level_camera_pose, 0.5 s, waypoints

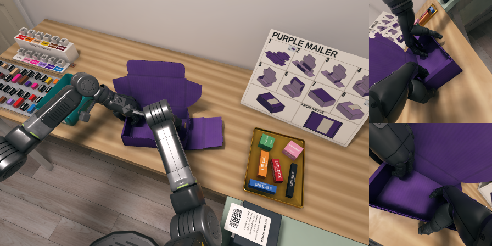R -63 724 431, -7 97 -24, 25 25 94, 87, tips 15 -4 125, 21 92 126, 3 104 124, -13 94 122, -28 95 107. L -196 727 503, 1 99 11, -100 0 9, 9, tips 13 -35 123, 21 -60 124, 5 -59 125, -13 -59 122, -27 -59 109. Base. Camera 754, 1 83 56, 100 -2 0
R484681358493597476525525594087t500500500i500500500m500500500r500500500l500500500 L451682376501599511400500509009t500500500i500500500m500500500r500500500l500500500 B500500500

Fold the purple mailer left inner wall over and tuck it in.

R484683357493596473525528593072t500506501i500501500m501495501l500501500 L451682376501599511400500509000t505469485i499515495m500509496r501507498l500501500
